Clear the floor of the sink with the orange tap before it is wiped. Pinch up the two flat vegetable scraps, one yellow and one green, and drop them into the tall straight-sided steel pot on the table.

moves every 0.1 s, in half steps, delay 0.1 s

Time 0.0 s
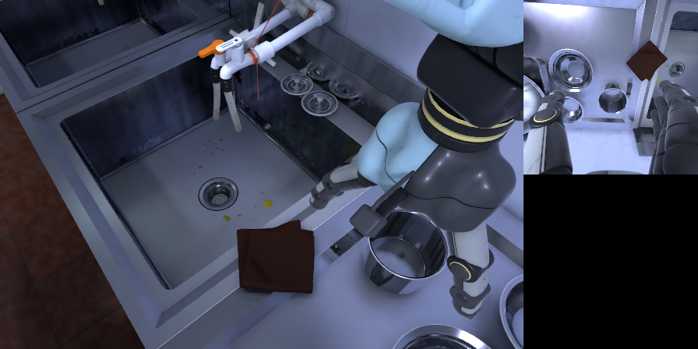C554 R529595298500600500438500578152t500408676i530590678m500590678r470590678e436473252

hold
Ri500503499r500503499
Ri500513494r500513494
Ri500520490r500520490
Ri500528483r500528483
Ri500521485r500521485
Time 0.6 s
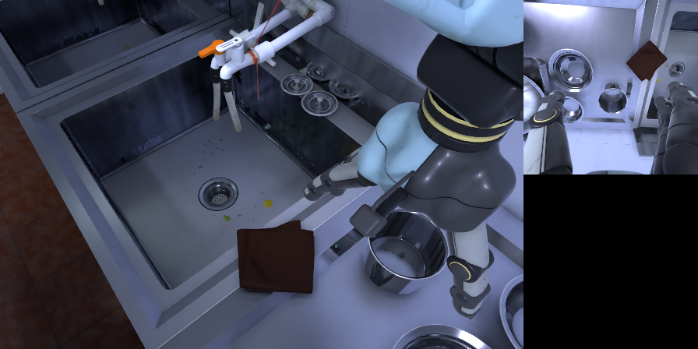C554 R529595298500600500438500578152t500408676i530606671m500590678r470606671e436473252

Ri500511491r500511491
Ri500505496r500505496
Ri500503497r500503497
Ri500507494r500507494
R487508509500512500500t500504500m500497500
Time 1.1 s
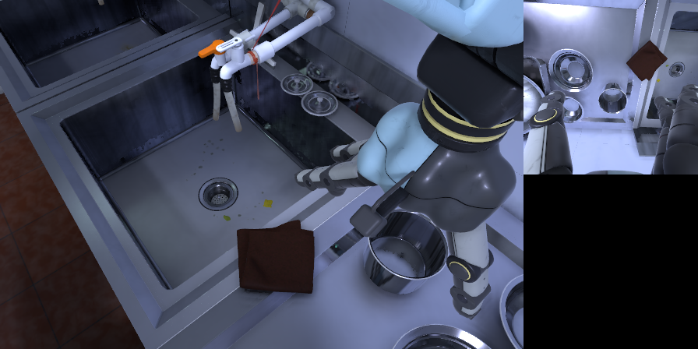C554 R529595298500600500438500578152t500407676i530619662m500590678r470619662e436473252

R468520524500528500500t500507500m500493500
R453528539500540498500t500510500m500490500
R447532544500548498500t500510499m500490499
R445532544500550500500t500510499m500490499
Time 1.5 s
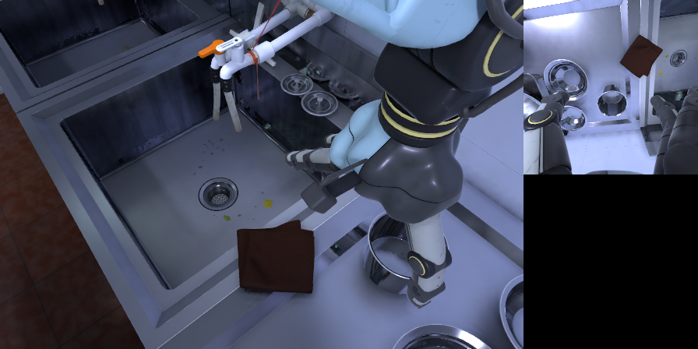C554 R522599303500600500457500590141t500416676i530625657m500581679r470625657e434472255

R443534544502550500500t500508500m500490500
R443534544502550500500t500507500m500490500
R443534544500550500500t500506500m500489500
R445534544500550502500t500507500m500489500
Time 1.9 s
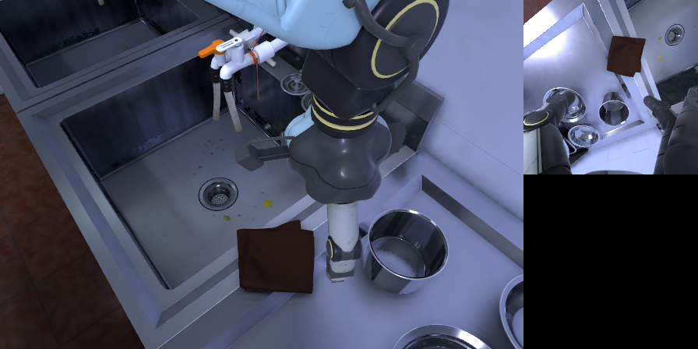C554 R510607312500600500493500600119t500426676i530625657m500568678r470625657e429471262

R445534544500550500500t500507500m500489500
R445534544502548500500t500508500m500489500
R445534544502548500500t500508500m500489500
R445534544500550500500t500509499m500489497
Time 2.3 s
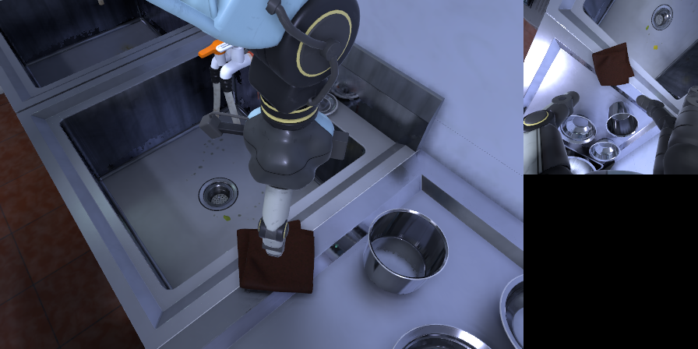C554 R498614322500600500530500595097t500434676i530625657m500554678r470625657e426471269

R445534544500550500500t500509500m500488492
R443534544500550500500t500509500m500489488
R445534544502550500500t500509500m500490486
R445534544502550500500t500509500m500490490
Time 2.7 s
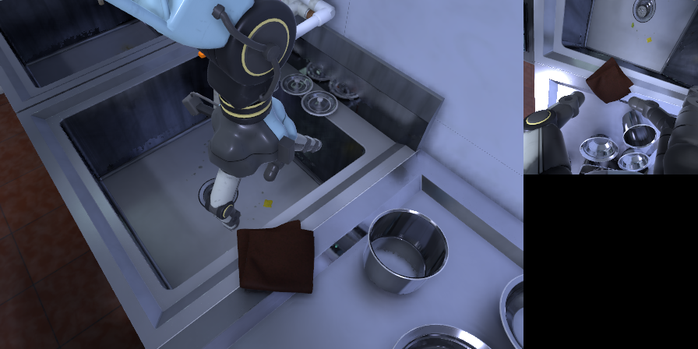C554 R486621331500600500563500578072t500443676i530625657m500539668r470625657e422471278

R445534544500550500500t500510495m500490494
R445534544500548500500t500511490m500490498
R445534544500548500500t500511486m500490500
R445534542502550500500t500510486m500495500
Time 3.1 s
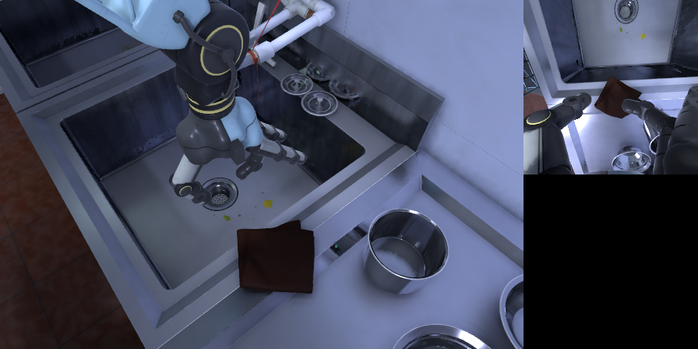C554 R475629340500600500587500550047t500457670i530625657m500526660r470625657e417473287

R443534544502550500500t500510491m500495500
R445534544500550500500t500508496m500496500
R445536544500550500500t500507499
R447538544502550500500t500505500
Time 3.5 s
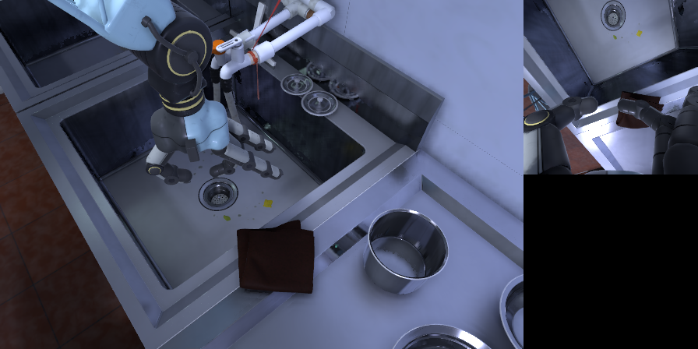C554 R463636349500600499599500514029t500468658i530625657m500520660r470625657e411476298

R451540545502548500500t500506500
R453544543500548500500t500506500
R459550543500550500500t500505500
R465554544502550500500t500505500
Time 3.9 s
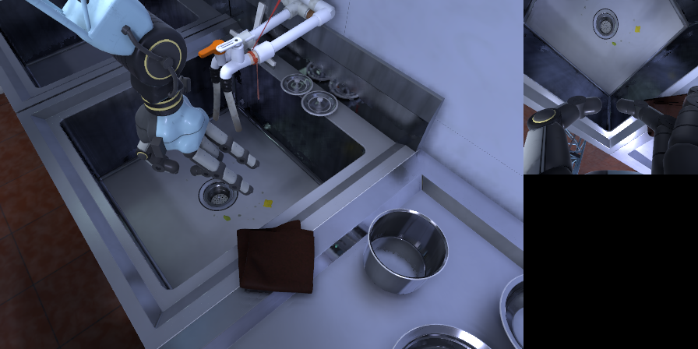C554 R452645359500600499597500477021t500475658i530625657m500519660r470625657e405481309

R471558540502550500500t500501499i500499501m500496498r500499501
R479564537500550500500t500504497i500496503m500490495r500496503
R487568537500550500500t500499500i500499500m500500499r500499500
R496570534502550500500t500501501i500501499m500504502r500501499
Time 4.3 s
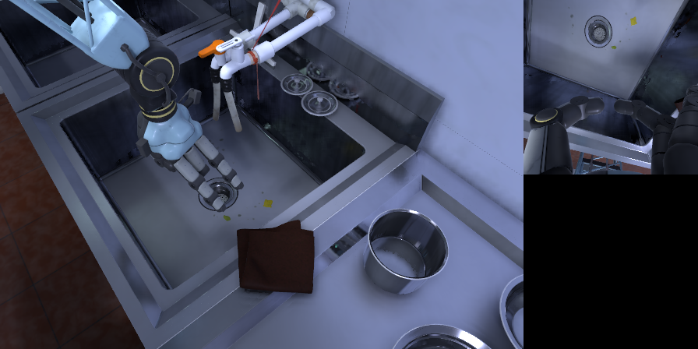C554 R447658367500600499582500443012t500478657i530622659m500513657r470622659e401490322

R504570528502548498500
R512572523502548498500
R519572521502550500500
R525572518502550500500
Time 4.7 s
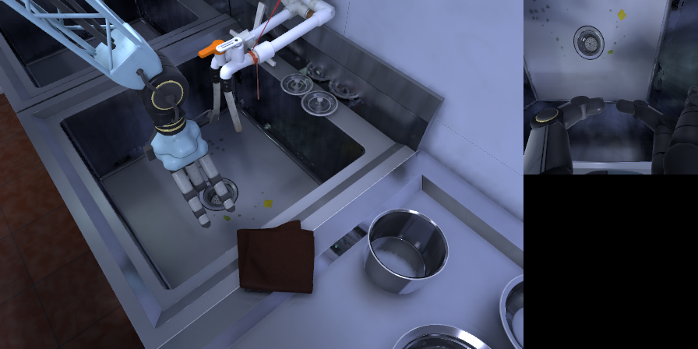C554 R448673373500600499556500417017t500478658i530625657m500519660r470625657e401504335

R527572516502550500500
R527572516500550498500
R527572514500550498500
R525570514502550498500
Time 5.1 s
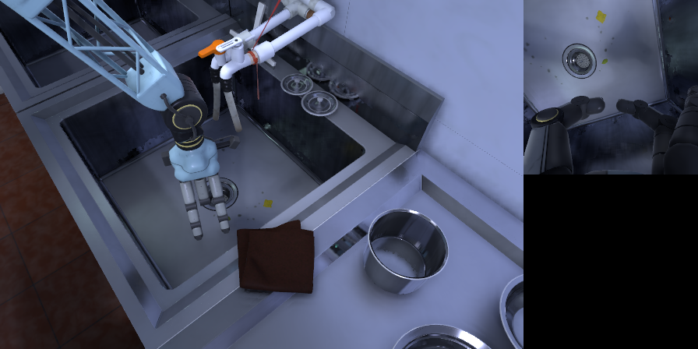C554 R454689377500600499522499402017t500479658i530624657m500519660r470624657e403519344

R527572514502550498500
R525574512502550500500
R521576512502548500500
R521578512502536498500
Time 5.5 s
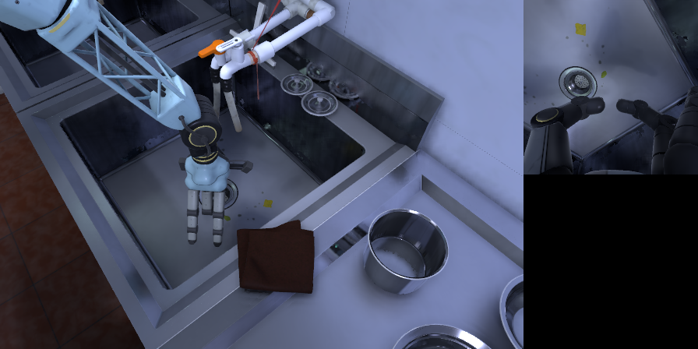C554 R459704380499600499484499401017t500479658i530624657m500519660r470624657e405535351

R521584512
R517580509
R512564505
R506538504502500500500
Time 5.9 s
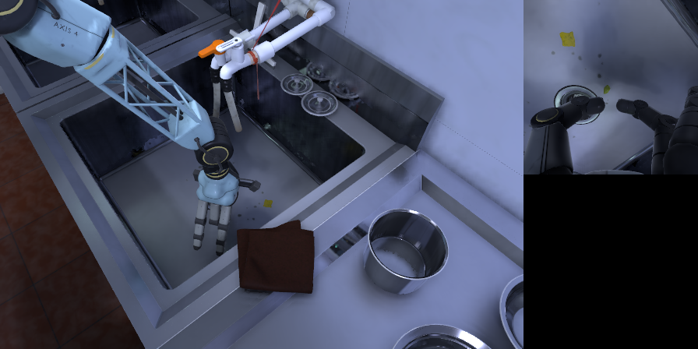C554 R463721382500600500473500404017t500479658i530624657m500519660r470624657e409552355

R502516502
hold
hold
hold
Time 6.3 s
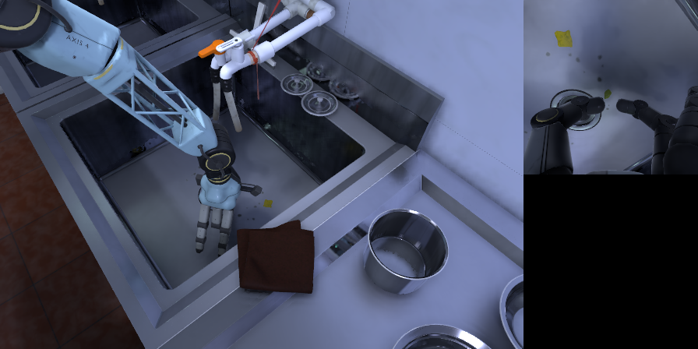C554 R463725382500600500473500404017t500479658i530624657m500519660r470624657e411556355

hold
R498512504500498500500
R495526508
R493536510500498500500
R493536510
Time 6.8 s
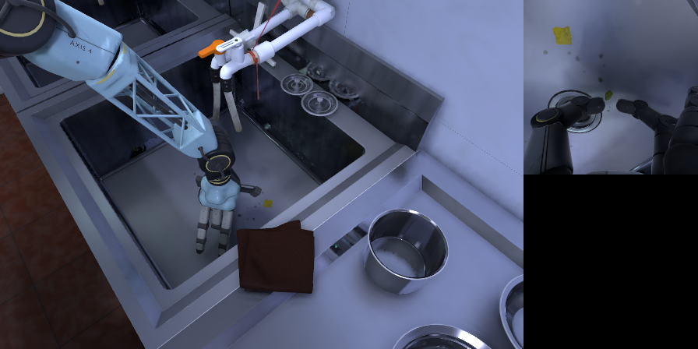C554 R463728383500600500474500403017t500479658i530624657m500519660r470624657e411559356

R494534506
R498528504
R498522502
R500516502
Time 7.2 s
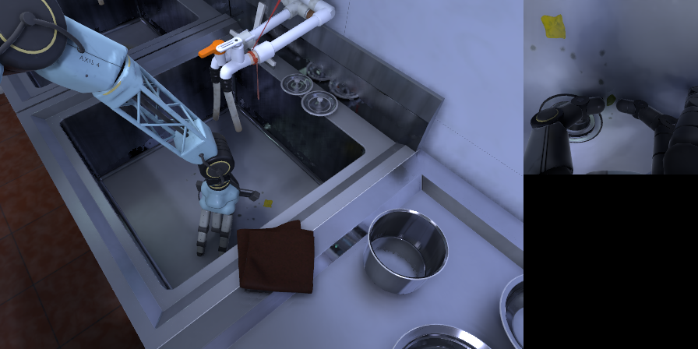C554 R462735384500600500474500403017t500479658i530624657m500519660r470624657e411565357

hold
hold
R500504502500496500500
R501500508500492500500
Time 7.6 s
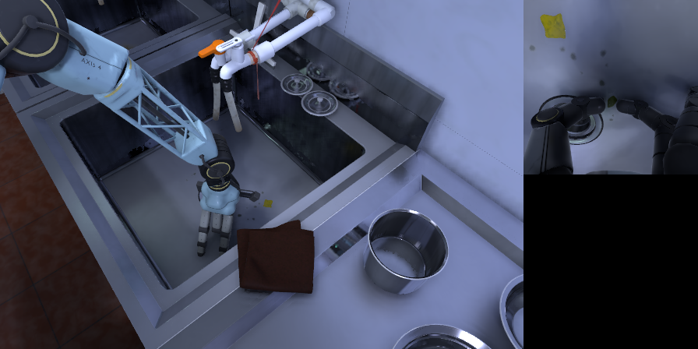C554 R462736385500600500474500403016t500479657i530624657m500519659r470624657e411566357

R505500516500482500500
R506500523500470500500t500499501m500500501
R505502520500464500500m500500501
R501502516500462500500m500500501
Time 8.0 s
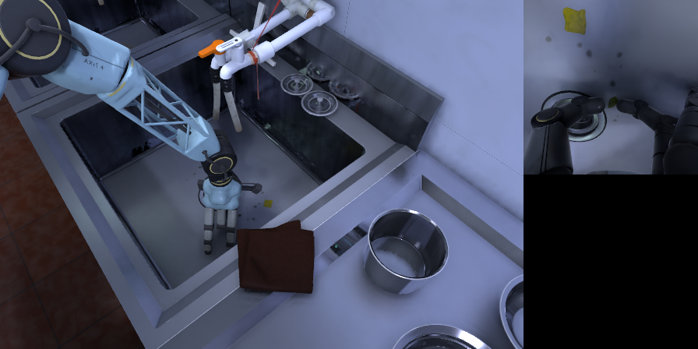C554 R463735389500600500490500400017t500479658i530624657m500519660r470624657e411567357

R497502514500462500500
R497502514500462500500
R497502512500464500500
R495502510502466500500
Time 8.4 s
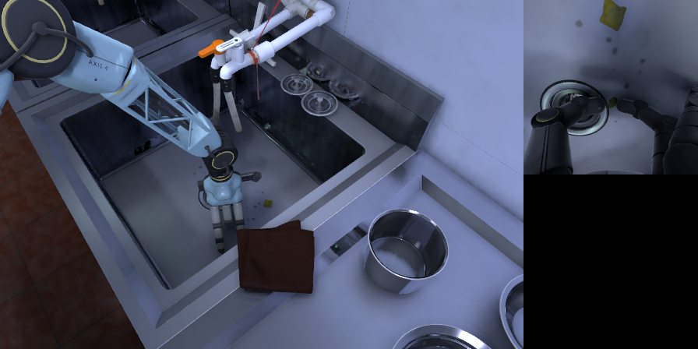C554 R462735391500600500518500402017t500479658i530624657m500519660r470624657e413568356

R498502506502478500500
hold
Rm500500501
hold
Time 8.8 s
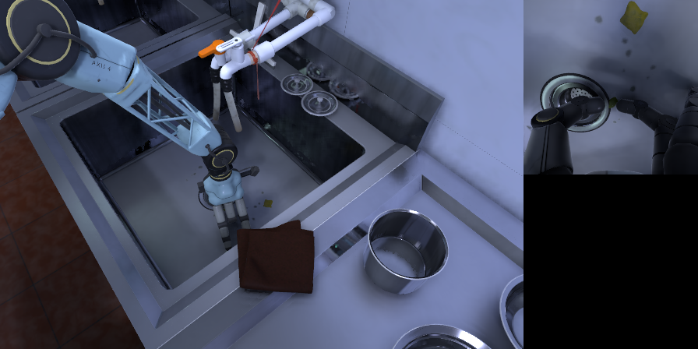C554 R462735392500600501531501405017t500479658i530624657m500519660r470624657e415567355

R498502500498500500500
R496504504488496497500
R493504510478494492500
R491506513473490490500
R489506513473490490500t500499501
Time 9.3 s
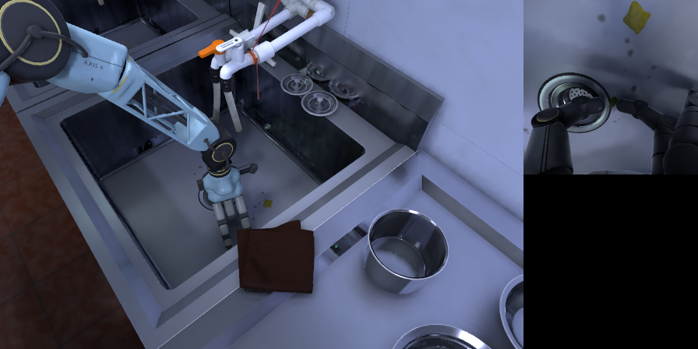C554 R462736393502600493533493406016t500480657i530624657m500519661r470624657e407572358

R491506511480492493500
R491506509488496495500t500497502m500500499
hold
hold
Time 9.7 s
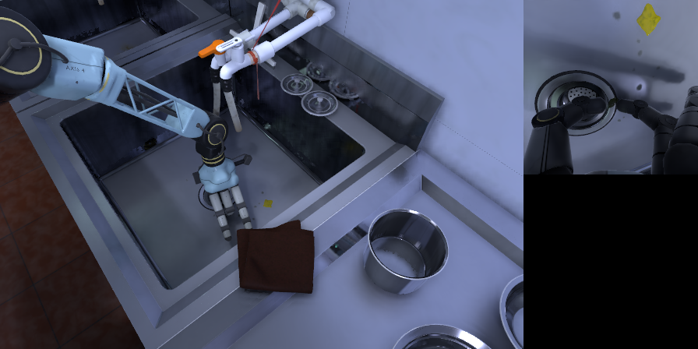C554 R460736395508598479537478410016t500480657i530624657m500519660r470624657e396581361

R500502500
Rt500498502
Rt500500501m500498500
Rt500504501m500495500
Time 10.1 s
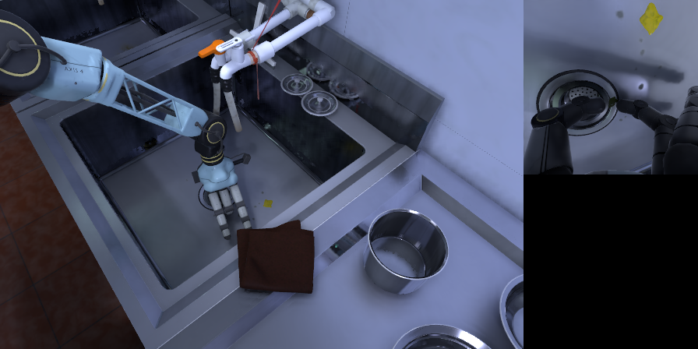C554 R460736395508597479537477410016t500480657i530624657m500519660r470624657e396582362

hold
Rt500504500m500495500
Rt500504500m500496500
Rm500496500
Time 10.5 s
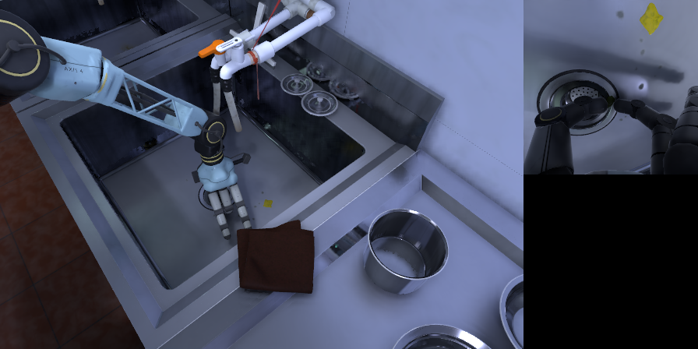C554 R460736396508597479537477410008t500483658i530624657m500514660r470624657e396582362

Rt500500499i500499501m500498499r500499501
Rt500501499i500494505m500496498r500494505
Ri500493506r500493506
Rt500502499i500492506m500495498r500492506
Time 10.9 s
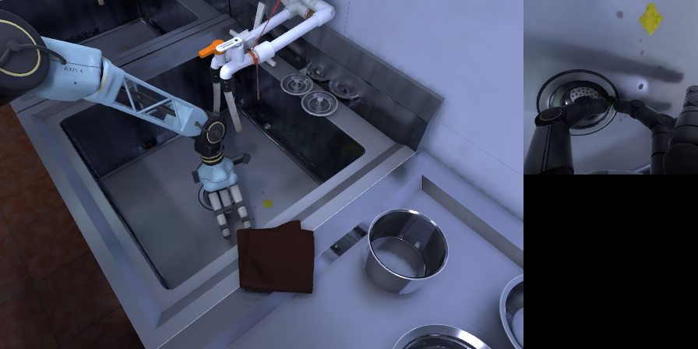C554 R460736395508597479537477410007t500484657i530621660m500514660r470621660e396582362

Ri500492506r500492506
Ri500492506r500492506
Ri500492505r500492505
R500500500500498498500i500492505r500492505
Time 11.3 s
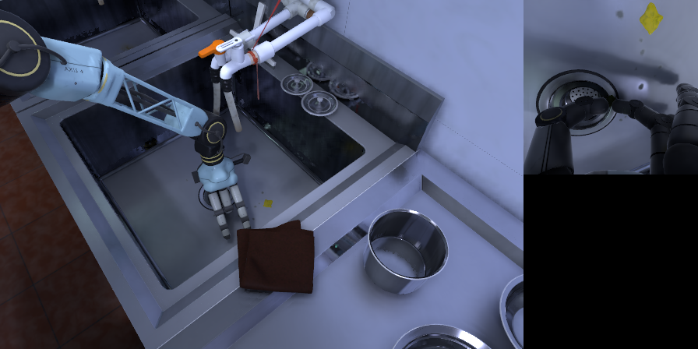C554 R460736395508597479537477410004t500485657i530612667m500512659r470612667e396582362

R500502500494490496500i500494504r500494504
R500502502488482495500i500494504m500497499r500494504
R498504502486480495500i500496502r500496502
R498504502490482493500t500501500i500499500r500499500
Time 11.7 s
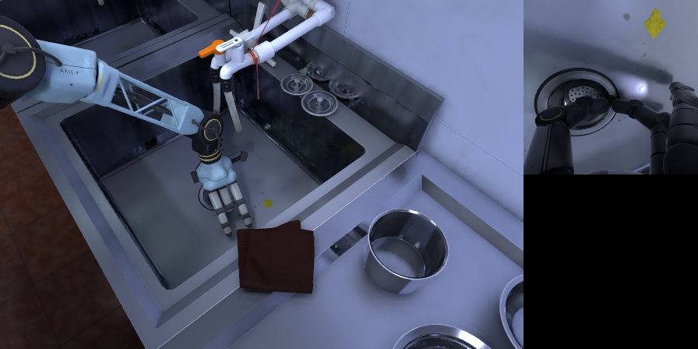C554 R460736396513596475544472415003t500485656i530604672m500512659r470604672e393584362

R498504502494488496500i500499500r500499500
Ri500498501r500498501
hold
hold
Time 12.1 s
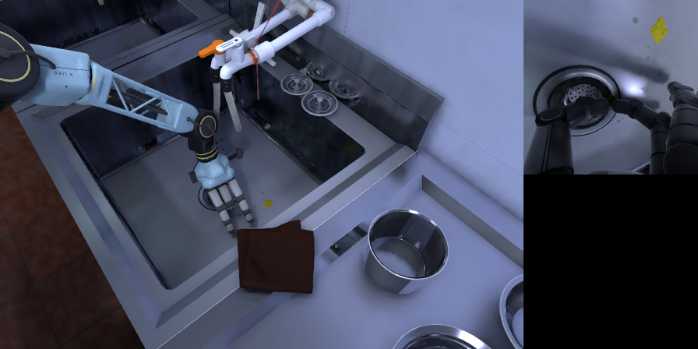C554 R460736396517595472550468419003t500485656i530601673m500512658r470601673e389586362

R500502496504500502500
R502500494508500505500
R505500492510502505500
R505500492508502505500
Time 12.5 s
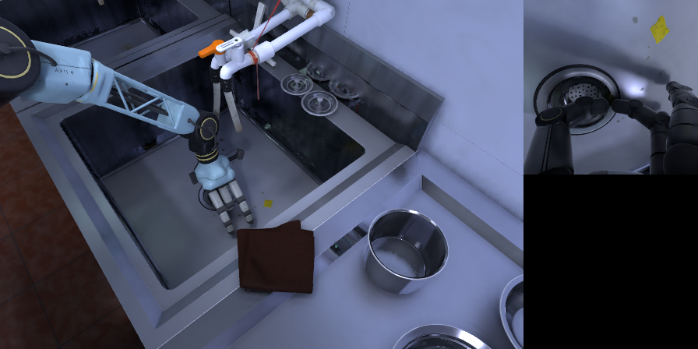C554 R460736396515596476550471418003t500485656i530600674m500511658r470600674e390584362

R502500494506500504500
hold
hold
hold
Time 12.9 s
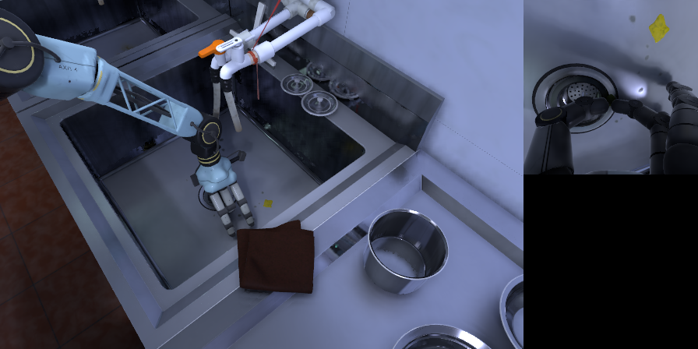C554 R460736395513597479551475417003t500485656i530600674m500511658r470600674e394581362

R502502498
R504502496504500502500
hold
hold
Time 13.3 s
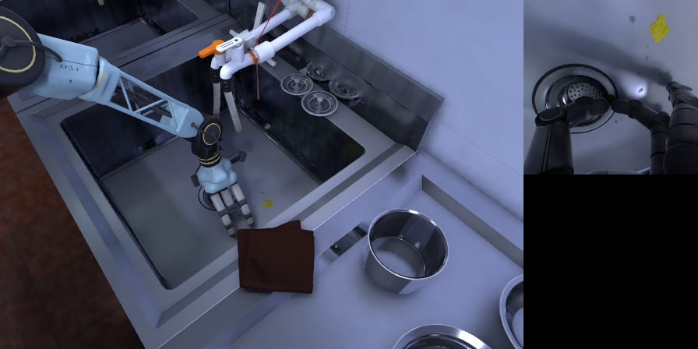C554 R460736395512597481551477417003t500485656i530600674m500511658r470600674e395580362

hold
Rt500501500m500499500
Rt500499500m500499500
Rm500501500
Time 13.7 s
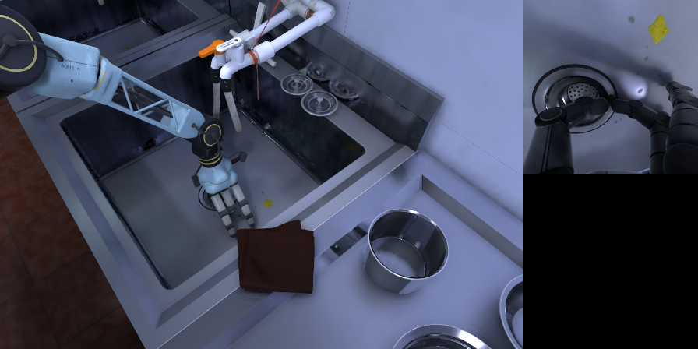C554 R460736395512597481551477417003t500485656i530600674m500511658r470600674e395579362

Rt500499500
R500500498t500498500m500502500
Rm500502500
Rt500498500m500502500
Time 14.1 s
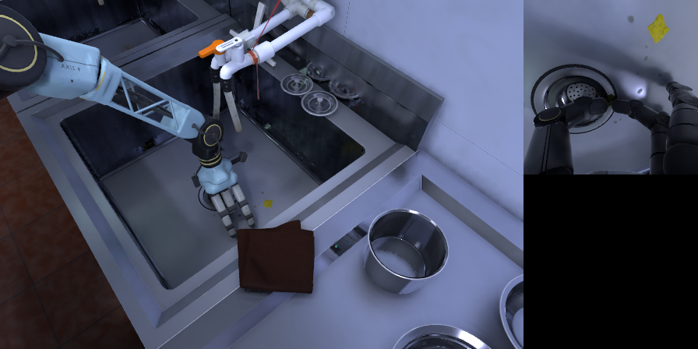C554 R460736395512597481551477417006t500483656i530600674m500512658r470600674e395579362

Rt500498501
Rt500498501
Rt500498501
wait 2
R502500502500492500500
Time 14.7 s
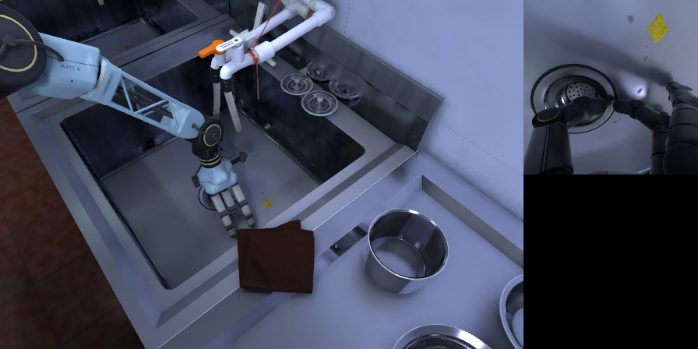C554 R460736395512597481551477417009t500482656i530600674m500514658r470600674e395579362

R506500504500484500500
R508500505500480500500
R506500504500482500500
R502500506500488500500
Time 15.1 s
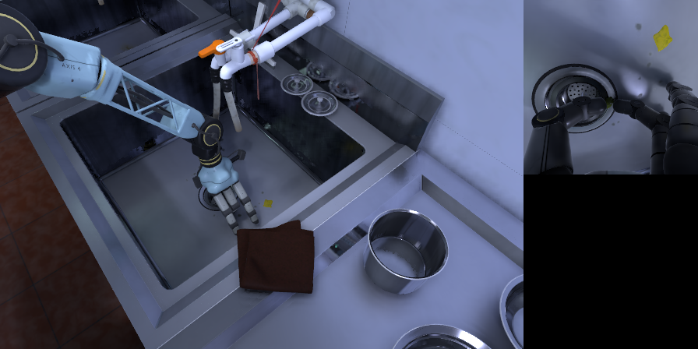C554 R461736395514597482560477423009t500481656i530600674m500514658r470600674e396579361

R498500506
Rt500500501i500507496m500502500r500507496
Ri500515491m500502501r500515491
Ri500516490r500516490
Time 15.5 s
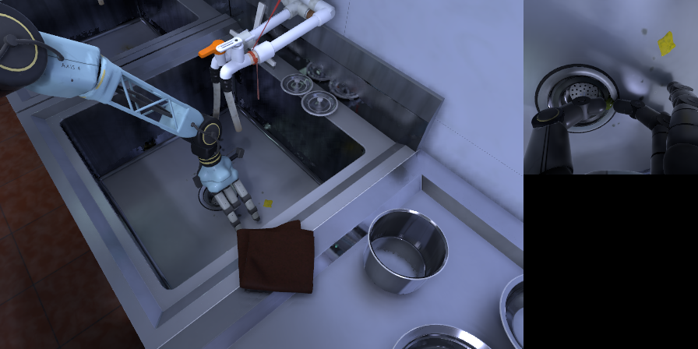C554 R461736396515597483563477425010t500481657i530604672m500514658r470604672e396579362

Ri500515489m500502501r500515489
Rt500502500i500512490m500500501r500512490
Rt500505501i500508493m500496501r500508493
hold
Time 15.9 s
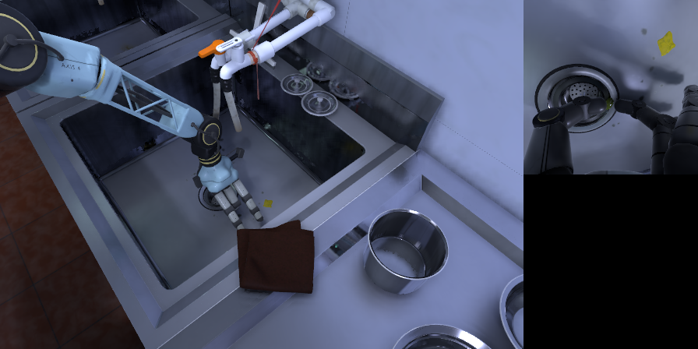C554 R461736396515597483563477425011t500482657i530622659m500516660r470622659e396579362

Rt500505500m500495500
Rt500500499m500498499
Rt500501498i500496504m500496497r500496504
Ri500493506m500495496r500493506
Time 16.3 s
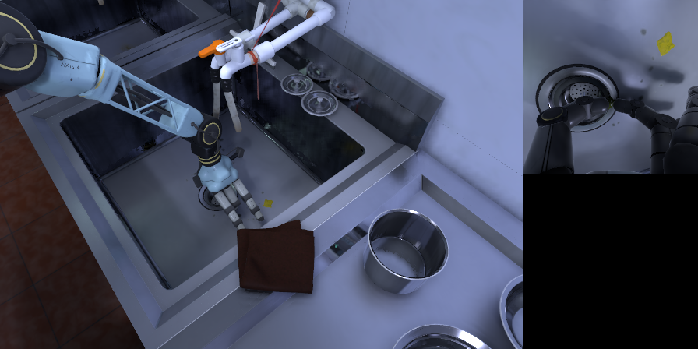C554 R461736396515597483563477425006t500485658i530625657m500514661r470625657e396578362

Rt500502499i500493506m500494497r500493506
Ri500492506r500492506
Ri500492506r500492506
Ri500492506m500495498r500492506
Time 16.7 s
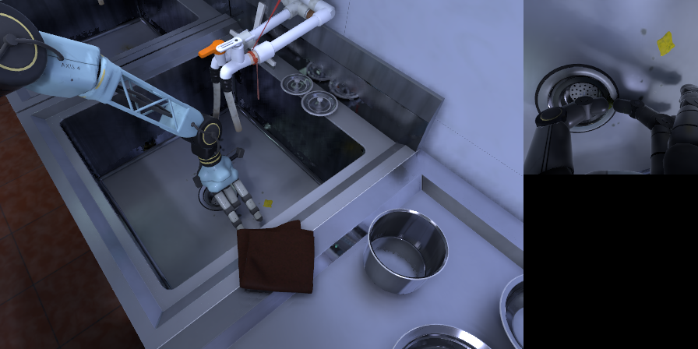C554 R461736396514597483563477425006t500485657i530616664m500514660r470616664e396579362

Ri500492505r500492505
R500502500498500498500
R498502502494500496500i500495503r500495503
R498502504494500496500i500495503r500495503
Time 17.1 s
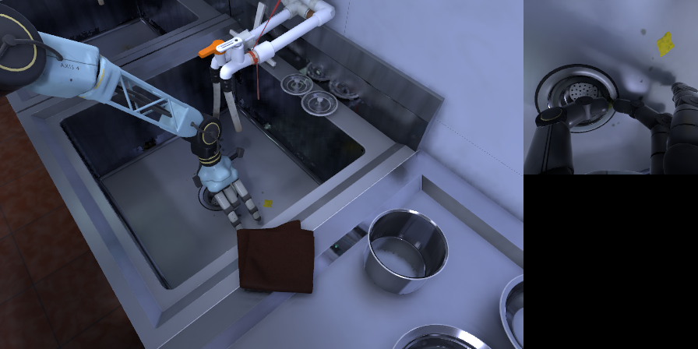C554 R461736396515597482562476426005t500485657i530607670m500513660r470607670e395579362

R498502504494500496500
R498502502
hold
Rt500501500i500498501m500495497r500498501
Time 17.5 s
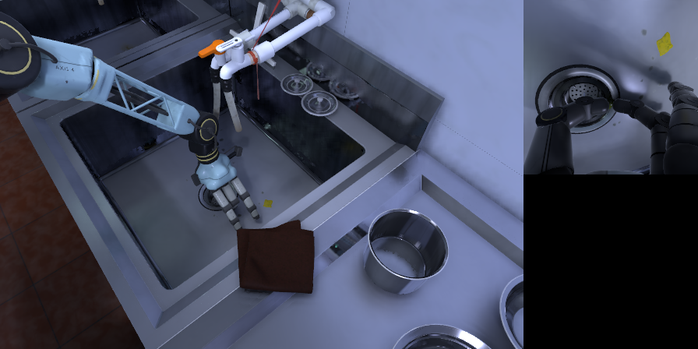C554 R461736397518596479562472426005t500485657i530603673m500513660r470603673e392582362

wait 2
Rt500500501i500501499m500496499r500501499
R500504500i500504497m500497499r500504497
Ri500507496r500507496
Rt500499501i500508495m500498499r500508495
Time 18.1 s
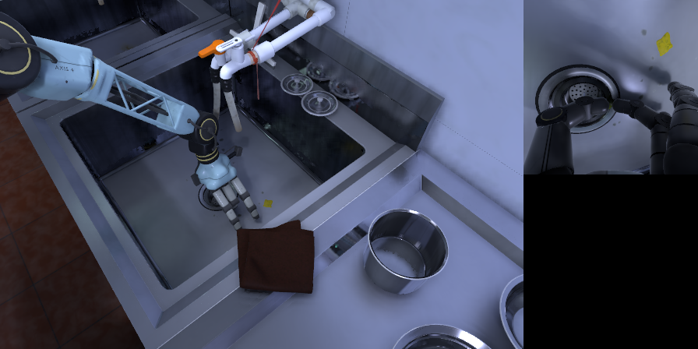C554 R461736397518596479562472426005t500485657i530603672m500513659r470603672e392582362

Ri500507496r500507496
Ri500506496r500506496
Ri500503498m500498500r500503498
R502502498502500500500i500499501m500499500r500499501
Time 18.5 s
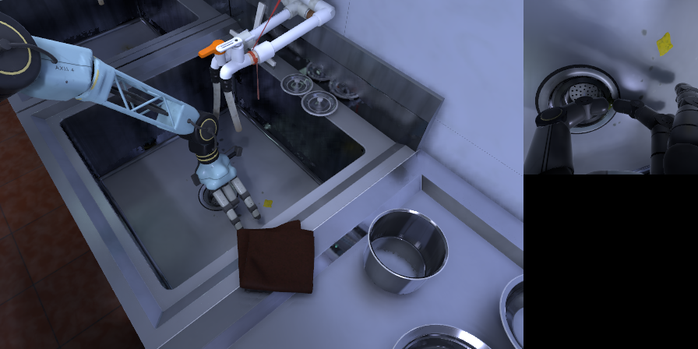C554 R461736397518596479562472426006t500484657i530612667m500513659r470612667e392582362

R502502496504500502500t500500499i500496502m500501500r500496502
Rt500499500
Ri500498501r500498501
hold
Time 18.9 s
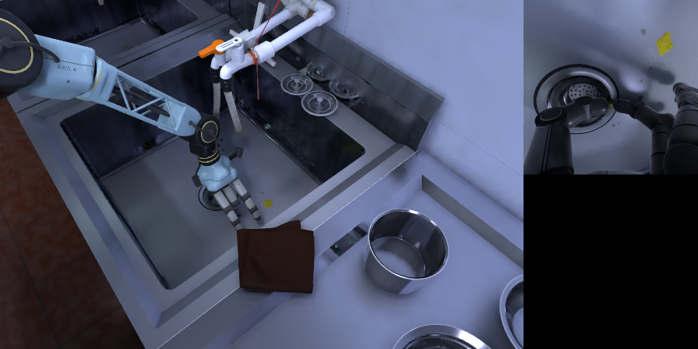C554 R461736396517597480562474426007t500484657i530608669m500514659r470608669e393581362

hold
Rt500503501i500516488m500501501r500516488
Rt500504501
Rt500500501m500499500
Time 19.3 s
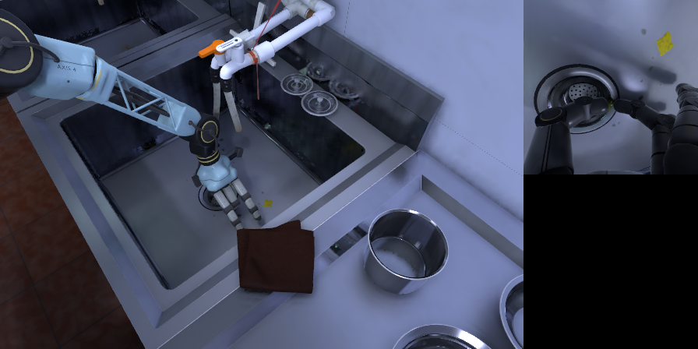C554 R461736397517597480562474426007t500485657i530617663m500515660r470617663e393581362

Rt500500499i500502499m500496498r500502499
Rt500500499i500494505m500494497r500494505
Rt500501499m500494497
Ri500492506m500495498r500492506
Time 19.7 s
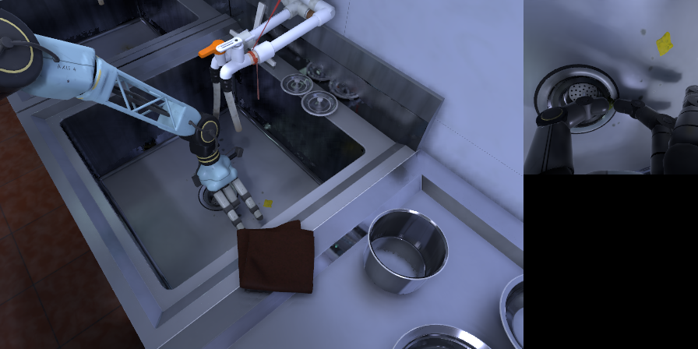C554 R461736397517597480562474426006t500485657i530620661m500514659r470620661e393581362

R498502502i500492506r500492506
Ri500492505r500492505
R496500504i500492505r500492505
Ri500492505r500492505
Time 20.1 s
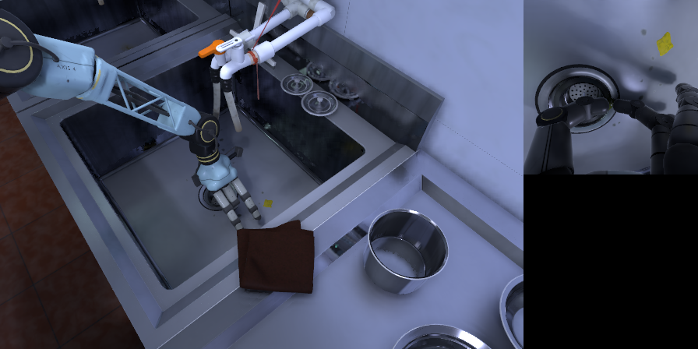C554 R461736397517597480562474426005t500485657i530610668m500513659r470610668e393581362

Ri500493504r500493504
Ri500493504r500493504
Rt500502500
Rm500499500
